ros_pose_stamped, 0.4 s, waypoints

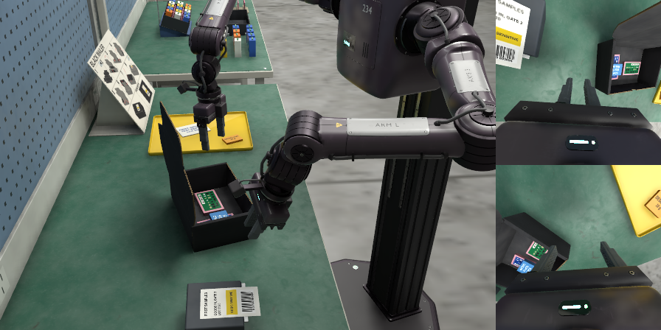R 461 -191 125, -3 6 -100, -70 -71 -2, 85. L 505 251 140, 23 -34 -91, -8 -94 33, 22. Base. Camera 792 1042 806, -28 -81 -52, -94 34 -1
right_pose: {position: {x: 0.4613, y: -0.1913, z: 0.1252}, orientation: {x: -0.925, y: 0.378, z: 0.026, w: 0.020}}
right_gripper: {position: 0.0846}
left_pose: {position: {x: 0.5053, y: 0.2507, z: 0.1403}, orientation: {x: 0.977, y: -0.017, z: 0.121, w: 0.173}}
left_gripper: {position: 0.0221}
base: {forward: 0.0000, left: 0.0000, turn_left: 0.000}

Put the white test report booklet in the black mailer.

right_pose: {position: {x: 0.4439, y: -0.3418, z: 0.1213}, orientation: {x: -0.980, y: 0.196, z: 0.018, w: 0.019}}
left_pose: {position: {x: 0.5054, y: 0.2500, z: 0.1410}, orientation: {x: 0.977, y: -0.017, z: 0.121, w: 0.173}}
